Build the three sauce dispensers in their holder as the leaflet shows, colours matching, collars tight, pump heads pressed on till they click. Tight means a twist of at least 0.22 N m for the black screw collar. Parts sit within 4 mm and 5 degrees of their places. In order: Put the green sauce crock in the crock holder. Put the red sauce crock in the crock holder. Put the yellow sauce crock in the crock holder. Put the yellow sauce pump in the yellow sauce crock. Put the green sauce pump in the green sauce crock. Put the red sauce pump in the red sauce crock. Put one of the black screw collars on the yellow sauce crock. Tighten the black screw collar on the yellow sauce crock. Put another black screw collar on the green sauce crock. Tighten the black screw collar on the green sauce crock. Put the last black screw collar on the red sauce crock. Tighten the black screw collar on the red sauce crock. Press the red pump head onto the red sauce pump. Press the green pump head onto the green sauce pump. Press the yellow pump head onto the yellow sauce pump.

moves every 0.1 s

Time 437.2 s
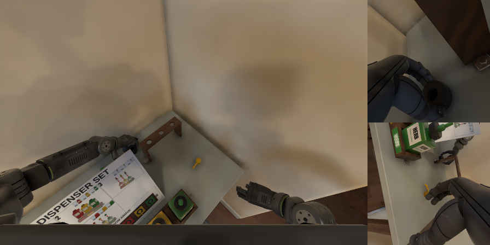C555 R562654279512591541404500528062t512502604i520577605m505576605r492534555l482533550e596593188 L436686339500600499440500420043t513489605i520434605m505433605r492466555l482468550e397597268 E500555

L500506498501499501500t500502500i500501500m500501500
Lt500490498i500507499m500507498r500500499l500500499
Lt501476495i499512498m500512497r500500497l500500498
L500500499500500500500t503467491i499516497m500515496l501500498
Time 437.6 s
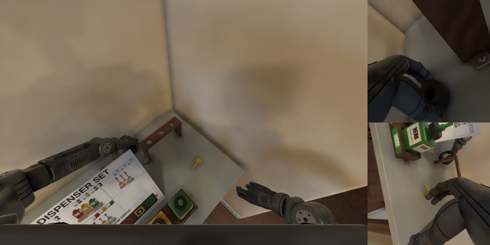C555 R562654279512591541404500528062t512502604i520577605m505576605r492534555l482533550e596593188 L436687339499600500440500420040t513488604i520436605m505435605r492466553l482467549e398598268 E500555

Lt502471493i499514497m500514496l501499498
Lt502474494r500500498l501499498
L500500500t501479496i498511498m500512497r500500498
Lt501483497i498509499m500510498r500500498l500500498
Lt501487498i499507499m500507499r500500498l500500498
Lt501490499i499505499m500506499r500500498
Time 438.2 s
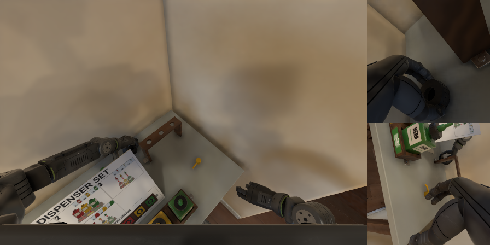C555 R562654279512591541404500528062t512502604i520577605m505576605r492534555l482533550e596593188 L436687339500600500440500420041t513489604i520436605m506435605r492466550l482467545e398598268 E500555

Lt501492499i500504499m500505499r500500498l500500498
Lt500493499r499499499l500499499
R497500501 L500496499t501489499i499505500m499506499
R492500506 L500489499t501485499i499507500m499507499r499499499l500499499
R483499515 L500477499t501483498i499508499m500508499r500499499
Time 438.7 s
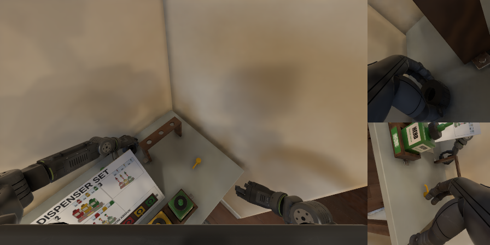C555 R560654280512591541404500528062t512502604i520577605m505576605r492534555l482533550e595594188 L436685339500600500440500420041t513489605i520436606m505435605r491465548l482466544e397597268 E500555

R472499525 L500462499l500499499
R463499532500499500500 L502448499500500499500t500486498i499507498r500499499
R458500536e472546536 L504435499499500498500t500488498i499506499m500507498
R462499533e472540535 L509428497497499496500t500489498i499505499m500506498
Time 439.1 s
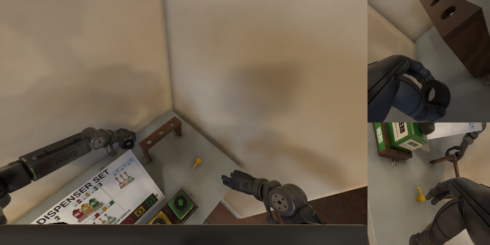C555 R549654291512591541404501527062t512502604i520577605m505576605r492534555l482533550e589606197 L436668339500600500440500420041t513489605i520436605m505435605r491464547l482465543e390590265 E500555

R470499526e476530528 L514425496496498494500t500490499
R481498516e485517519 L521425493494497491500t500489499
R490499507e493508510 L526426492493497489500t501487499m500506499
R497499502e497503505 L530427491492497487500t501485498i499506499
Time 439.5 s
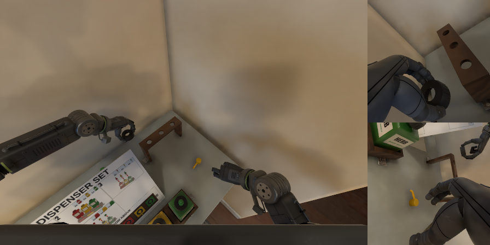C555 R542654296512591541404501527062t512502604i520577605m505576605r492534555l482533550e583614204 L443643337510599494443501418041t513490604i520437605m505435605r491464547l482465543e384581263 E500555

Re500501502 L531428490491497487500m500507498
L531428490491497487500m500507498
L531427491491497486500t500486498
L530431491491497487500
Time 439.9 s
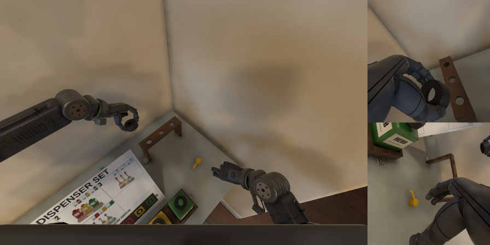C555 R542653297512591541404500527062t512502604i520577605m505576605r492534555l482533550e583614205 L454619334525596485447501415041t513489604i520436605m505435605r491464547l482465543e382574264 E500555

L527438491492497488500e500486510
L523449492493498490500
L517462494495498493500t500487499
L511476496497499495500
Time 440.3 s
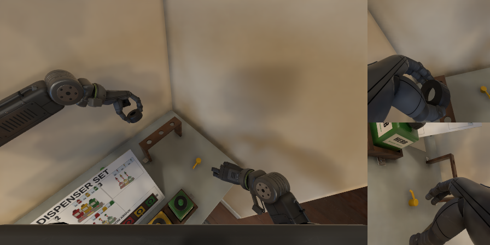C555 R542654297512591541404500527062t512502604i520577605m505576605r492534555l482533550e583614205 L461603332535591479449500414041t513489605i520436605m505435605r491464547l482465543e382571267 E500555

L506487498
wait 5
R501500499
L501500498
hold
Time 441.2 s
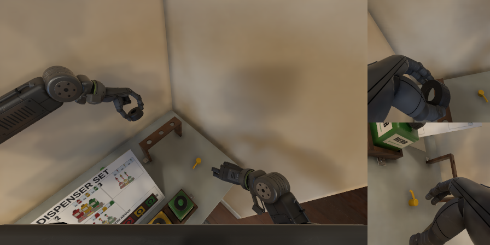C555 R542654297512591541404500527062t512502604i520577605m505576605r492534555l482533550e583614205 L462601332537591479449500414041t513489605i520437605m505436605r491464547l482465543e382570268 E500555

hold
hold
B499499500
B496495505
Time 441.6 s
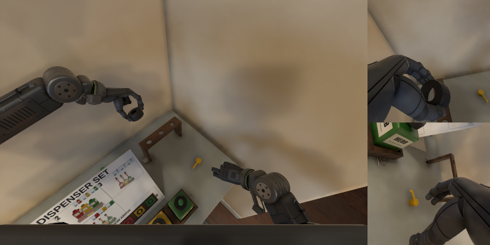C555 R542654296512591541404501527062t512502604i520577605m505576605r492534555l482533550e583614205 L462601331537591478449500414041t513489605i520437605m505435605r491464547l482465543e382570268 E500555

B489487513
B482478522
R504499496500500501500 B474469531
B468461538
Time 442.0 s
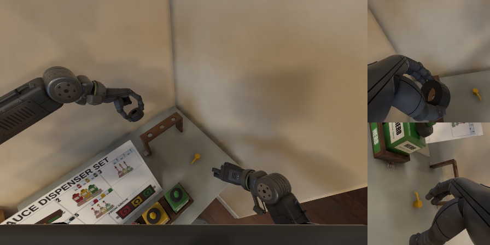C555 R543654296512591540404500527062t512502604i520577605m505576605r492534555l482533550e582613204 L463601331537590478449500414041t513489605i520437605m505435605r491464547l482465543e382570270 E500555

B463454544
B461450549
B459447551
B459447551
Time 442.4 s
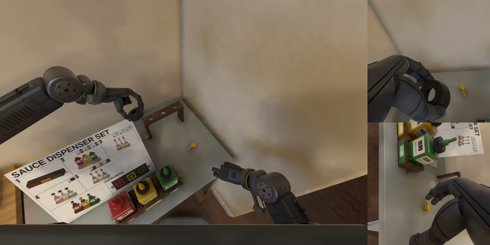C555 R542654297511591540404500527062t512502604i520577605m505576605r492534555l482533550e581614206 L462601332537591479449500414041t513489605i520437605m505435605r491464547l482465543e380570273 E500555

B460449550
R501500499 B462452547
B466457542
B471464535
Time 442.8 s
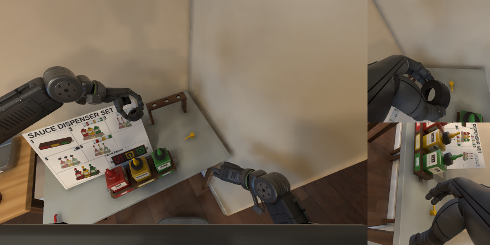C555 R542654297511591540404500527062t512502604i520577605m505576605r492534555l482533550e583614206 L462601332537591479449500414041t513489605i520437605m505435605r491464547l482465543e381571269 E500555

B478473527
B485482518
B493491509
hold
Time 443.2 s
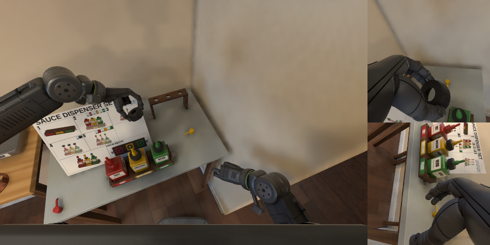C555 R542654297511591541404500527062t512502604i520577605m505576605r492534555l482533550e582614206 L462601332536591479449500414041t513489605i520437605m505436605r491464547l482465543e381571269 E500555

hold
hold
hold
hold
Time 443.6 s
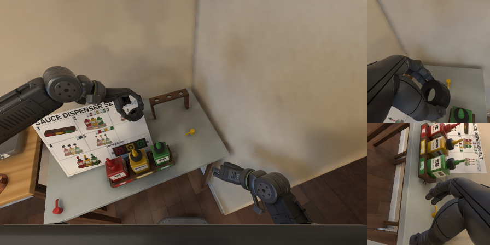C555 R542654296511591540404500527062t512502604i520577605m505576605r492534555l482533550e584614204 L462601331537590478449500414041t513489605i520437605m505436605r491464547l482465543e382570267 E500555

hold
hold
hold
hold
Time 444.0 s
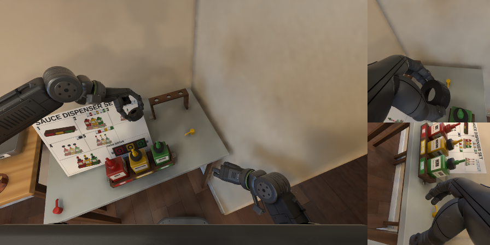C555 R542654296511591540404500527062t512502604i520577605m505576605r492534555l482533550e583614205 L462601332537591478449500414041t513489605i520437605m505435605r491464547l482465543e382570268 E500555

L500501498
L498505496501498501500
L495512495501496502500e498506491
L490521493502493504500e497509485
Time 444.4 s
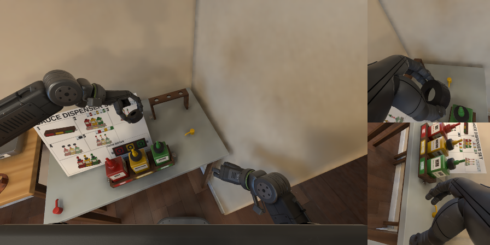C555 R542654296511591540404500527062t512502604i520577605m505576605r492534555l482533550e583614205 L461604331536591480452500412041t513489605i520437605m505435605r491464547l482465543e381571266 E500555

L486529490503490506500e496511480
L481536487503488507500e494511474
L477540483504486509500e494511469
L474542481504484510500e494510467
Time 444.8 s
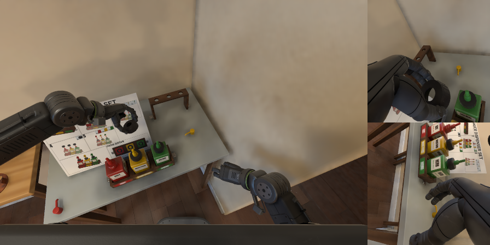C555 R542654296511591540404500527062t512502604i520577605m505576605r492534555l482533550e583614205 L454616327531594488465500406041t513489605i520437605m505436605r491464547l482465543e380575258 E500555

L471541478503482511500t501486498e494508465
L469539476503481512500e495507465
L468536474502481512500e496505466
L467532473502481513500e498504468
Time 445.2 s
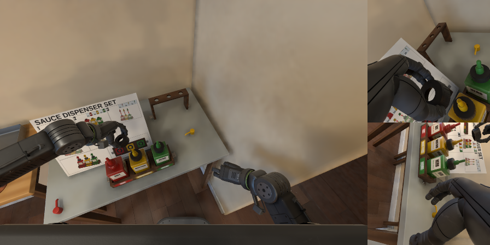C555 R542654297511591540404500527062t512502604i520577605m505576605r492534555l482533550e583614205 L443629320520598497486500401041t513489605i520436605m505435605r491464547l482465543e378577247 E500555

L467526473501482513500e498501471
L469520474500483513500e499501474
L472514476500485512500e499500478
L476509479500488511500e500499483
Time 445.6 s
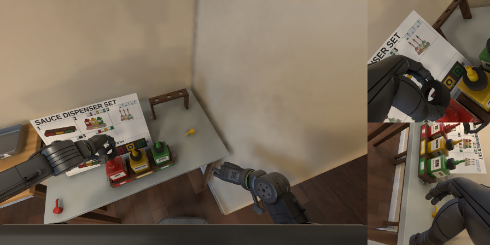C555 R542654297511591540404500527062t512502604i520577605m505576605r492534555l482533550e583614205 L432636312507600500505500400041t513489605i520436605m505435605r491464547l482465543e377577238 E500555

L482505483499491509500e499498488
hold
L496501495
L499500498500499501500
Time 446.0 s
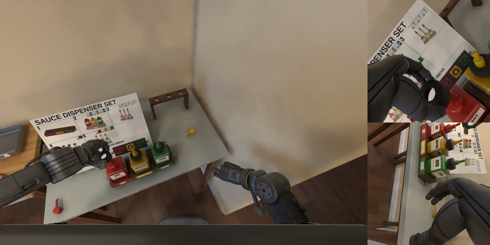C555 R542654297511591540404500527062t512502604i520577605m505576605r492534555l482533550e583614205 L429637309501600500511500401041t513489605i520436605m505435605r491464547l482465543e377576235 E500555

hold
hold
hold
L501501500
L501504501
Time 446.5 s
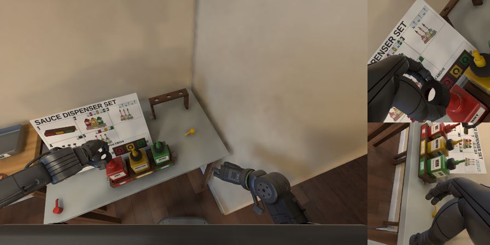C555 R542654297511591540404500527062t512502604i520577605m505576605r492534555l482533550e583614205 L428638309500600500511500401041t513489605i520436605m505435605r491464547l482465543e377576235 E500555

L501510501
L501516501
L501523501
L501527500
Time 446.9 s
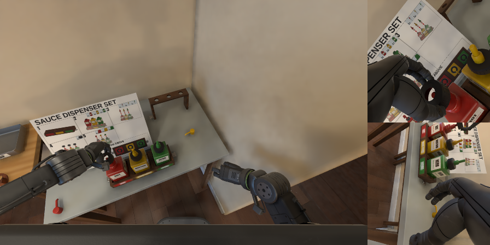C555 R542654297511591540404500527062t512502604i520577605m505576605r492534555l482533550e583614205 L428643309500600500511500401041t513489605i520436605m505435605r491464547l482465543e379580234 E500555

L501527500t500487499i500506500
L501523499
L501517499
L501512499
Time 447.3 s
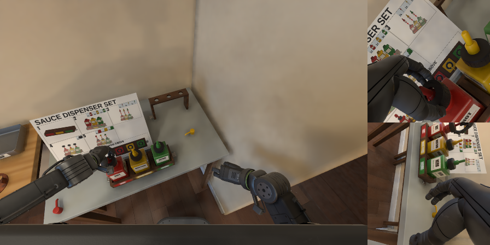C555 R542654297511591540404500527062t512502604i520577605m505576605r492534555l482533550e583614205 L429651309500600500511500401041t513490605i520437606m505436605r491464547l482465543e382586232 E500555

L500508500t500489498i499504499m499506499
L500505500t500490499m500505499
Lt500491499
L500501499t500490499m500505499
Lt500487499m500506499
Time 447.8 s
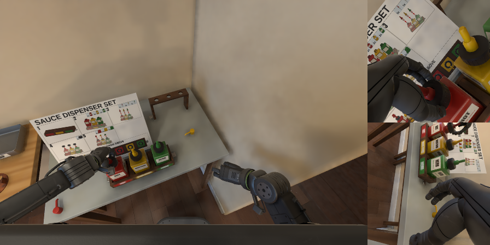C555 R542654297511591540404500527062t512502604i520577605m505576605r492534555l482533550e583614205 L428653309500600500511500401041t513489605i520436605m505435605r491464547l482465543e382588231 E500555

Lt500486498i499505499
Li499506499
Lt500487498
L500501500500512500500t500479496i499510498m500510497
L501501499499534500500t501469492i499515497m499515495
L502501499499552500500
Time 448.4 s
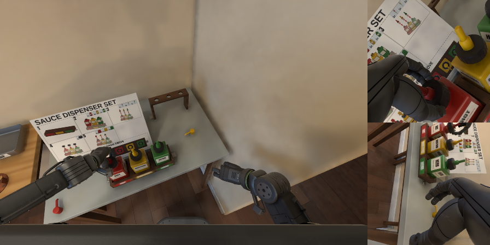C555 R542654297511591540404500527062t512502604i520577605m505576605r492534555l482533550e583614205 L429653310500600500498500400040t513489604i520437605m505436605r491464547l482465543e380584233 E500555

L502501498499558500500t502469492m500515496
L500501498500556499500t503470492
L499501499500551499500t503472493i498512497m500514496
L499501499500548499500t503474494i498511498m500513497
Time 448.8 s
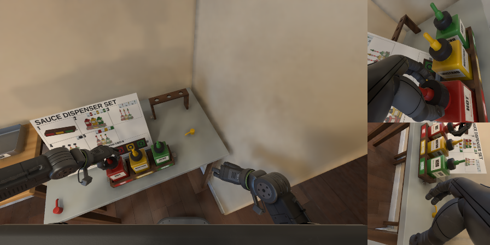C555 R542654297511591540404500527062t512502604i520577605m505576605r492534555l482533550e583614205 L429653309499600498438498422039t512489604i521438605m505436605r491464547l482465543e375570243 E500555

L499501499500547499500t503476495i498510498m500512497
L500501499500553499500t501478496m500511498
L501501499500560498500t500479496i499510498
L501501498500566498500t499480496m500510498e515530527
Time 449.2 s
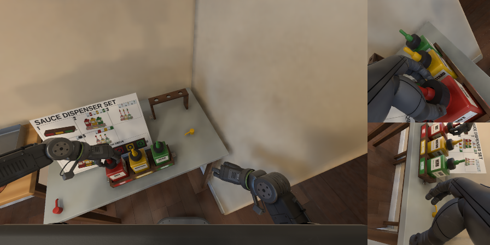C555 R542654297511591540404500527062t512502604i520577605m505576605r492534555l482533550e583614205 L429653309498600499405498470040t515489605i520437605m505436605r491464547l482465543e376573248 E500555

L501500498499565498500
L501500499499547499500
L502500499499526499500t499477495m501511497e508509517
L502500499t499476495i499511498
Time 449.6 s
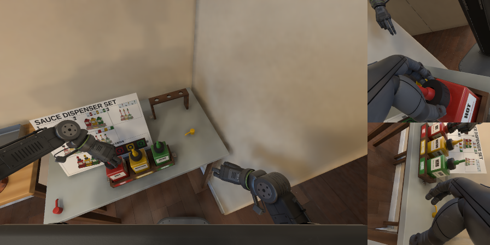C555 R542654296511591540404500527062t512502604i520577605m505576605r492534555l482533550e583614205 L429653308500600500404500527040t514489604i520437605m505436605r491464547l482465543e381580256 E500555

Lt499475495m500512497
hold
hold
L500500500t500479497i499509499m500510498
L499500500501499500500t500491499i499504499m500504499
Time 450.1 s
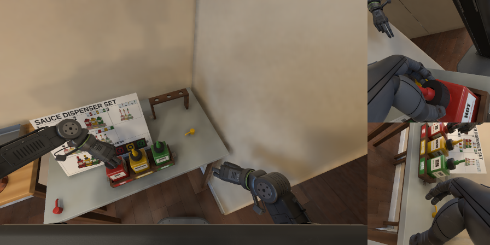C555 R542654297511591540404500527062t512502604i520577605m505576605r492534555l482533550e583614205 L429653308500600499404500529040t513489604i521438605m505436605r491464547l482465543e381579257 E500555

L499500501501497500500t500501500i500499500m500499500
L500501500501493500500
L500501500500476500500t500502500i500499500m500499500
L500501500500456500500t500502500i500498500m500498500
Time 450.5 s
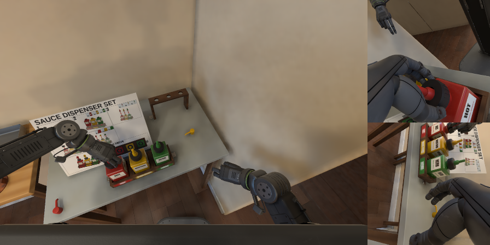C555 R542654297511591540404500527062t512502604i520577605m505576605r492534555l482533550e583614205 L429653309500600500402500520044t513491604i521435605m505434605r491464547l482465543e380578255 E500555

L499500499500441501500t500504500i500495500m500496500
L499499499501436501500t500504500i499492500m500494500r500501504l500500502
L500498499501440500500t500502500i499493500m500494500r500501503l500502504
L502498499502447499500i499494500r500502506l501503504
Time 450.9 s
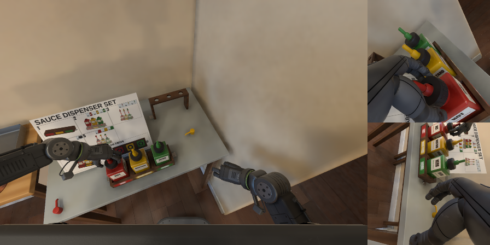C555 R542654297511591540404500527062t512502604i520577605m505576605r492534555l482533550e583614205 L428654309497600499411497454054t513495605i520428605m505427605r492465550l482465545e376570247 E500555

L504498498502452498500t500499500i499499500m500499500r500501504l501502504e497495483
L505498498501452498500i500501500m500501500r500500503l500500502e501510478
L504498499502449499500i500503500r500500502l500500502e505523474
L502498501502443500500r500500502e511537471
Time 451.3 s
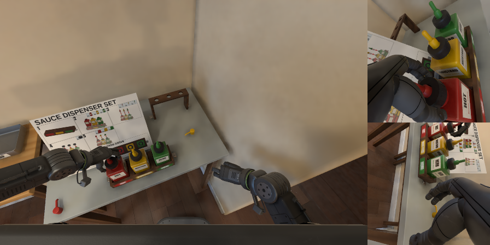C555 R542654297511591540404500527062t512502604i520577605m505576605r492534555l482533550e583614205 L429654308500600497449497414054t513494604i520427605m505427605r492466554l482467548e375571241 E500555

L499497502503437501500i500501500m500501500
L498497502503447501500l500500501
L498497501502466501500
hold
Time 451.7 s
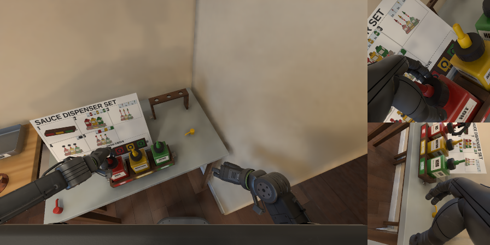C555 R542654297511591540404500527062t512502604i520577605m505576605r492534555l482533550e583614205 L429653309500600499506499400053t513494604i520428605m505428605r492466555l482467550e381585233 E500555

hold
hold
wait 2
Li500501500
L501500499t500494500i500506500m500506500
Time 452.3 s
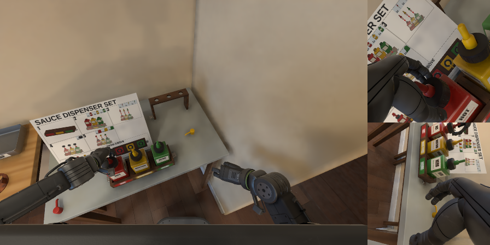C555 R542654297511591540404500527062t512502604i520577605m505576605r492534555l482533550e583614205 L428653309500600500511500401053t513494604i520428605m505428605r492466555l482467550e382586232 E500555

Li500507500m500508500
L501500499500501500500t500491500i500504500m500504500
L501500499500505500500t501481497i499509499m500508498r500500498l501500498
L501500499500523500500t502470492i499514498m500513496
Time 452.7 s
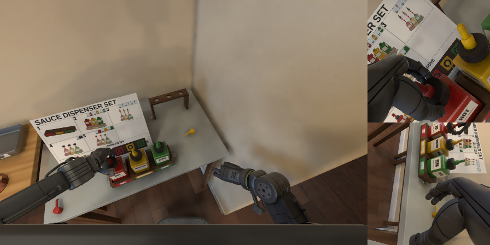C555 R542654297511591540404500527062t512502604i520577605m505576605r492534555l482533550e583614205 L428653309500600499509499400042t513488605i520432605m505433605r492466555l482467550e382586232 E500555

L501500499500543500500t502470491i499516497m500515495r500500497
L501500499500554500500t502468490i499519496m500518495l501500498
L500500499499556499500i498519496r500500498
L499500499499552499500r500500498l500500498
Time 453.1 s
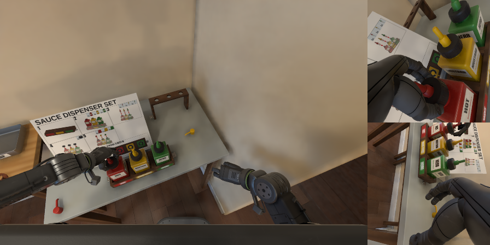C555 R542654297511591540404500527062t512502604i520577605m505576605r492534555l482533550e583614205 L429654308499600499457498410040t511486604i520434605m505433605r492466552l483467547e376573240 E500555

L498500500500548499500t504471491i498516497m500517495r500500498l500500498
L498500500501545499500t505473493i499514498m500515497r500500498
L499500500501547499500t504477494i499513498m500513497r500500498l500499498
L501500500500554499500t502478495r500500498
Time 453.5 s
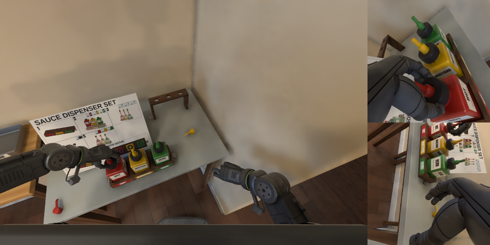C555 R542654297511591540404500527062t512502604i520577605m505576605r492534555l482533550e583614205 L428654308498600500417498445040t514486604i521433605m505433605r492466550l482467545e375569246 E500555

L502500499499561498500t501479495i498513498m500512497r500499498
L502500499499567498500i498512498l500499499
L502499499499560498500e517526532
L501499499499541499500t501477495i499513498r500499499l500499499
